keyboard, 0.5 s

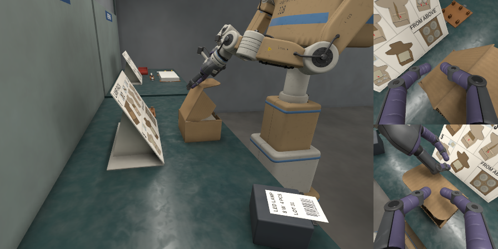R 104 146 934, -42 65 -63, -83 0 56, 14, tips 0 -16 146, 0 15 147. L 23 192 859, -60 72 36, 51 0 86, 14, tips 0 15 146, 0 -15 147. Base. Camera 422, 1 39 92, 100 -2 0

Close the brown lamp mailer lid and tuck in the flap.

R> d5 f17 w1 x1 L> d8 f4 w2
